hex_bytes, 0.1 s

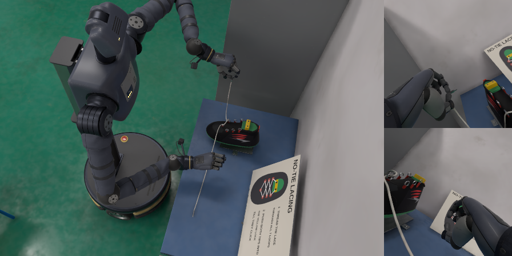R 193 1547 691, 83 56 4, 56 -83 -6, 4, tips 17 33 106, 18 61 108, 6 44 74, -10 40 66, -21 39 59. L 233 1346 1006, 50 82 -28, -81 56 17, 0, tips 18 -36 106, 20 -51 108, 6 -45 63, -10 -43 56, -22 -42 51. Base. Camera 1637, 3 87 49, 100 -4 0

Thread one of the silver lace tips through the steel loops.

800800800800800800F458008008008008008008008008008008008008008008008168B68D37817A67F6FFF800800800800800800800800800800800800800800800800800800
